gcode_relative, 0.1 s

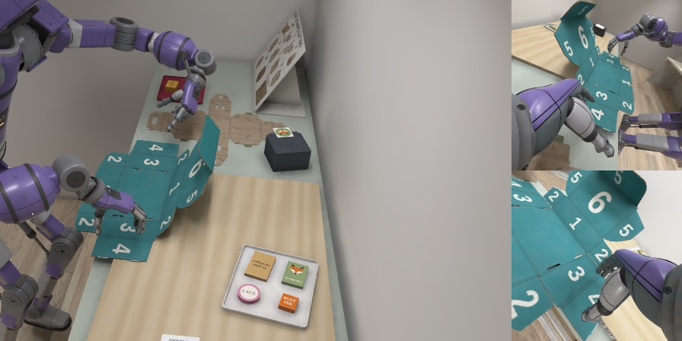R 464 -187 70, -2 -1 -100, 82 57 -3, 79, tips 15 0 124, 21 94 125, 4 94 125, -12 95 122. L 407 308 107, -69 -34 -64, -58 78 22, 66, tips 15 8 124, 15 -102 125, 6 -43 75, -10 -40 67. Base. Camera 936 -1167 1038, -12 81 -58, 97 22 10

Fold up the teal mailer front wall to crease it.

T1 G91 G1 X0.0 Y0.0 Z0.0 A0.0 B0.0 C0.0 S79.7
M100 (base) -18.3 -15.4 2.2
